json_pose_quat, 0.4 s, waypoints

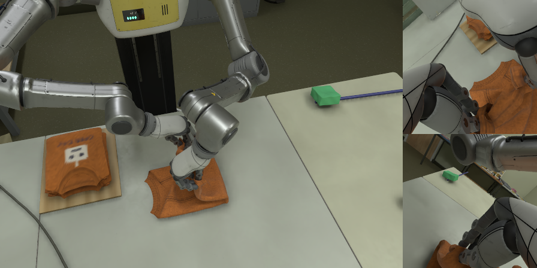R 527 -4 151, 2 25 -97, 7 96 25, 2, tips 17 40 135, 25 57 136, 7 58 136, -11 52 131. L 658 -15 151, 1 23 -97, 7 97 23, 1, tips 16 -37 135, 27 -52 135, 7 -56 137, -11 -52 131. Base. Camera 1101 -144 905, -60 21 -77, 32 95 0
{"right": {"position": [0.527, -0.004, 0.151], "rotation": [0.008, 0.039, 0.991, 0.128], "gripper": 0.002, "thumb": [0.017, 0.040, 0.135], "index": [0.025, 0.057, 0.136], "middle": [0.007, 0.058, 0.136], "ring": [-0.011, 0.052, 0.131]}, "left": {"position": [0.658, -0.015, 0.151], "rotation": [0.002, 0.037, 0.992, 0.118], "gripper": 0.001, "thumb": [0.016, -0.037, 0.135], "index": [0.027, -0.052, 0.135], "middle": [0.007, -0.056, 0.137], "ring": [-0.011, -0.052, 0.131]}, "base": [0.000, 0.000, 0.000]}

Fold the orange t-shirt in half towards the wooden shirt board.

{"right": {"position": [0.524, -0.047, 0.118], "rotation": [0.003, 0.039, 0.989, 0.142], "gripper": 0.000, "thumb": [0.019, 0.063, 0.125], "index": [0.022, 0.042, 0.130], "middle": [0.006, 0.049, 0.132], "ring": [-0.011, 0.052, 0.132]}, "left": {"position": [0.655, -0.058, 0.118], "rotation": [0.004, 0.037, 0.990, 0.138], "gripper": 0.000, "thumb": [0.019, -0.064, 0.125], "index": [0.022, -0.040, 0.130], "middle": [0.006, -0.047, 0.132]}}
